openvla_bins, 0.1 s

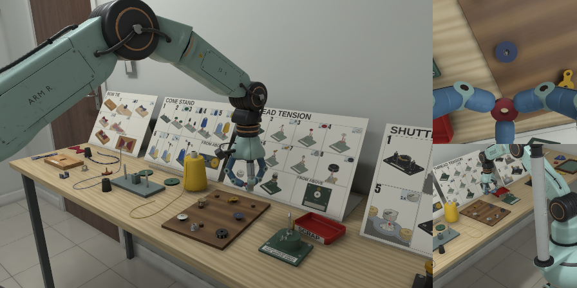R 85 119 869, 2 96 28, -8 -28 96, 20, tips 0 -18 132, 15 9 132, -15 9 132. Camera 459, -2 -96 -28

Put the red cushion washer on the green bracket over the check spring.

139 130 110 129 137 131 8 128 128 128 128 128 128 128 128 128
